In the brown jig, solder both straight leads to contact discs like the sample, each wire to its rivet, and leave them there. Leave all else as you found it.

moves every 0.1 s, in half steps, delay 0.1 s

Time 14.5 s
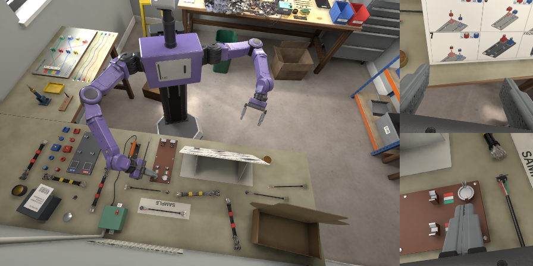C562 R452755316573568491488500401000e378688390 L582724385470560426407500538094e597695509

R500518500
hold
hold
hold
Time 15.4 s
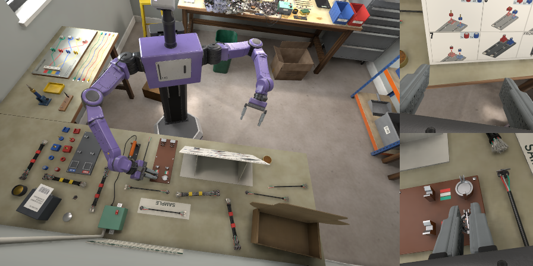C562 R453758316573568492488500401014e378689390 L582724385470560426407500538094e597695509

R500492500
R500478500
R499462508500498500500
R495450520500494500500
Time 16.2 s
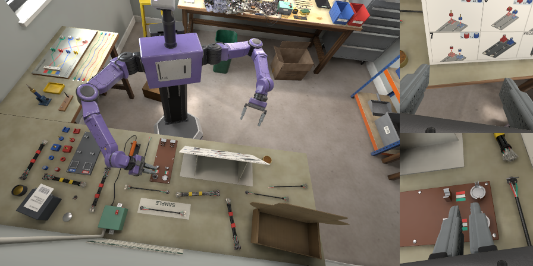C562 R451748324572569499499500400032e372683394 L582725385470560426407500538094e597695509

R470460618499450510526
R468462618499448512500e460458537
R466462611499448512500e468462532
R463464603497448514500
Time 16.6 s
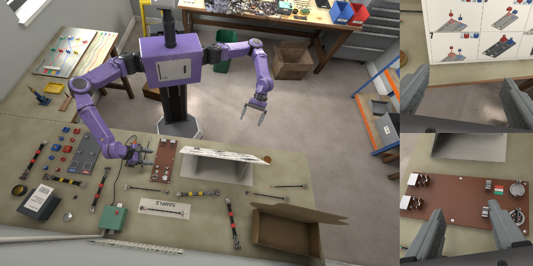C562 R446742341566574516524499403058e366677399 L582725385470560426407500538094e597696509

R462468591497448514500
R461472577495448516500
R462476565495448516500
R463478551493448517500
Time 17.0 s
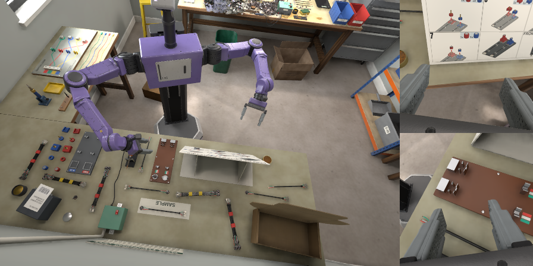C562 R441738353554579529548499412058e363673403 L582724385470560426407500538094e597696509

R467482540491448515500
R470484530489448515500
R473490522489448513500
R477492516489448513500
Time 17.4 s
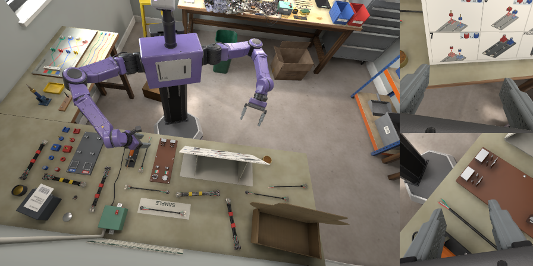C562 R436735359539584537570499428058e364669403 L582724385470560426407500538094e597696509

R483496509489450511500
R486496505489450511500
R488498503489450509500
R490500501488448507500
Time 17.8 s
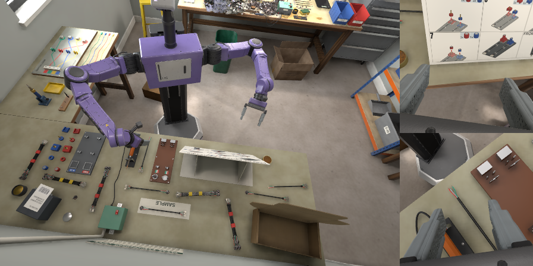C562 R434735360524588540586500449058e369666401 L582724385470560426407500538094e597696509

R492502501488448505500
R494502498488450505500
R496502498488452505500
R498502496488458503500
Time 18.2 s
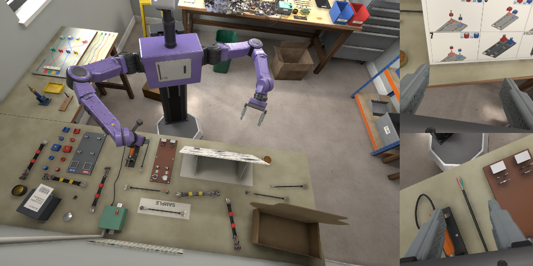C562 R433735360511591540596500473058e373664399 L582724385470560426407500538094e597696509

R498500498492468503500
R500500498494480500500
hold
hold
